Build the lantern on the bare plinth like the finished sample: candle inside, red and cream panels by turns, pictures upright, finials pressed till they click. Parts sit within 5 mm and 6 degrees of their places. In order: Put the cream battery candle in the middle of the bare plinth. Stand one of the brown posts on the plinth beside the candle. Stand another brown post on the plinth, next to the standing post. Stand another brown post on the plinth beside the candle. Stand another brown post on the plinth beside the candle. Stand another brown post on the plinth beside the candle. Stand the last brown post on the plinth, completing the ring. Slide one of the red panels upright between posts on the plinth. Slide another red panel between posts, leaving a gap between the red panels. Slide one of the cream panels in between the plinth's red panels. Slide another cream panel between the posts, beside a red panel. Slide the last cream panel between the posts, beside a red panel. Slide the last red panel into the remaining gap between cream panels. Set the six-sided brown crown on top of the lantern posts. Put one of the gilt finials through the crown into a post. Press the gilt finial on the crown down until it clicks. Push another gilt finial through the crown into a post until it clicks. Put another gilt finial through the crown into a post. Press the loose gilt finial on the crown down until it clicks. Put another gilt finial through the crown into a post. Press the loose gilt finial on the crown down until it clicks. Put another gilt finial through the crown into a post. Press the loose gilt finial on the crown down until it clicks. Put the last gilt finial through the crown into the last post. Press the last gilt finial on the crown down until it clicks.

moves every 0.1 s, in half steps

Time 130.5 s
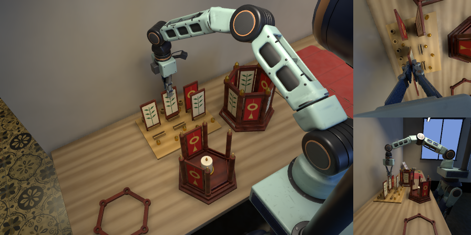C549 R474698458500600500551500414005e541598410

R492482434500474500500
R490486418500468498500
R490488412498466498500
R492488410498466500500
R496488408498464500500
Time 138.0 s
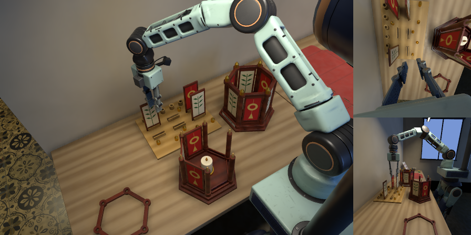C549 R461687431500600500570499429032e538584399

R458518572502536502500
R458516570502534502500
R462516568502532502500
R470518554502524502500
R482522530502514502500
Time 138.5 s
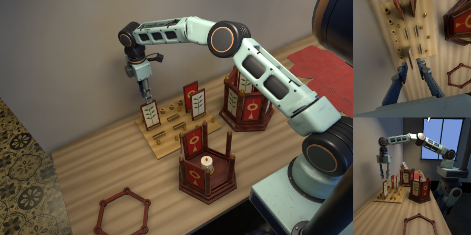C549 R451692448500600500548500412032e526603402

R494518512502506500500
R498508504
hold
hold
hold
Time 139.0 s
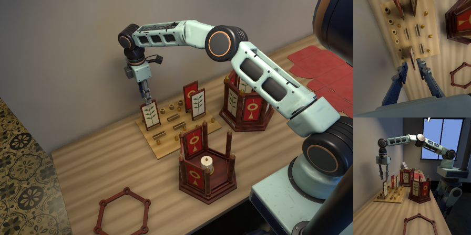C549 R451694449500600501547501412032e524606402

R500512500
R500528500
R500542500
R500546502
R500540500
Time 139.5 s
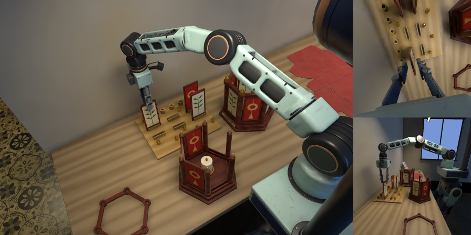C549 R451703449500600500547500412032e523609403

R500528500
R500514500
hold
hold
R500500500500500500468
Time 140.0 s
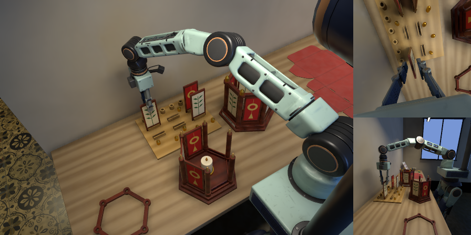C549 R451705449500600501547501412032e523611404

hold
hold
hold
hold
hold
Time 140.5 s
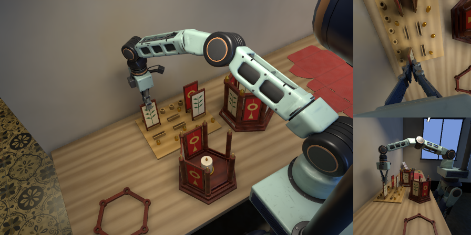C549 R451705449500600501547501412005e523611404

hold
hold
R500484500
R502468500e510488504
R510462496500504500500e518474504
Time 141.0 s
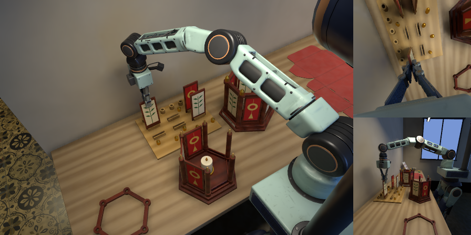C549 R451701449500600501547501411005e524610404

R522468492500508500500
R544474486498516500500
R566480478498526500500
R582484472498532500500
R592484466498534500500
